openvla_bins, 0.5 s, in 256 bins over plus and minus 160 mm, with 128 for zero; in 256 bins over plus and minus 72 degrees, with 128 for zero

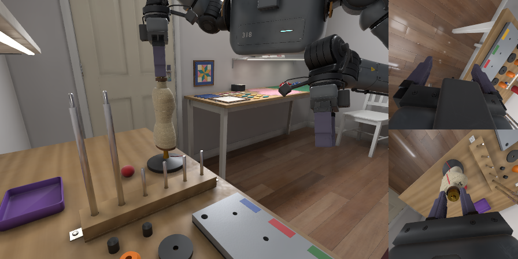R -92 -157 546, 1 95 30, 13 30 -95, 33. L 306 28 466, -2 100 -5, -62 -5 -78, 94. Base. Camera 297, -2 -95 -31

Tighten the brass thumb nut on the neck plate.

128 128 128 128 121 126 0 128 128 128 128 128 128 255 128 128 128
